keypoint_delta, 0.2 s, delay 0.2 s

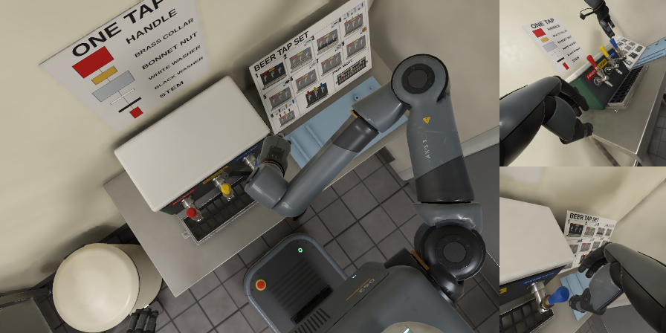R 52 1016 225, 0 100 0, 33 0 94, 46, tips 17 16 124, 26 78 125, 6 78 124, -13 40 66. L -260 1131 -201, 6 84 53, -6 54 -84, 22, tips 17 -27 123, 25 -66 124, 6 -66 125, -14 -66 121. Base. Camera 2107, 0 98 19, 100 0 0

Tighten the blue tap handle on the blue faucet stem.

R570505541512499491483500507t500498500i500502500m500502500r500500500 L501500501499502495500497503t500501500i500500500m500500500r500500500 B500500499
